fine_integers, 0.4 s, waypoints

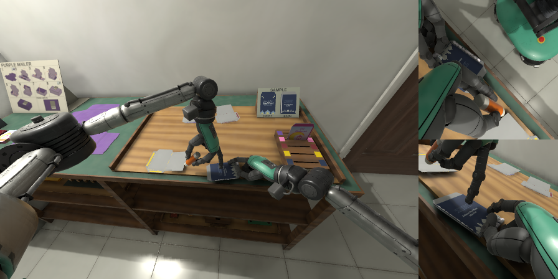R 492 43 752, -3 48 -88, 73 61 31, 0, tips 33 78 94, 30 111 121, 6 40 64, -10 37 58, -22 38 54. L 464 198 839, -23 61 -76, 10 79 61, 12, tips 16 -32 124, 21 -59 127, 4 -58 126, -21 -140 101, -20 -37 55. Base. Head 18 29. Camera 190 28 1204, 69 27 -67, 30 -95 -7
49245,4278,75237,-11168,-26154,-6515,0,3320,7777,9445,2956,11126,12062,555,3984,6438,-958,3733,5825,-2168,3784,5430,46434,19805,83918,-291,-27290,-9462,1184,1553,-3152,12390,2114,-5912,12693,398,-5759,12566,-2110,-14041,10130,-2044,-3728,5468,0,0,0,3153,5110

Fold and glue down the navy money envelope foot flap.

46957,3797,74984,-11201,-26126,-6392,0,3308,7804,9479,2856,10882,12161,553,3992,6441,-968,3745,5880,-2145,3789,5423,45540,19838,84406,-293,-27229,-9534,0,1651,-4289,12070,2056,-5074,12390,409,-5292,12328,-2065,-14008,10166,-2017,-3670,5531,0,0,-1,3147,5110
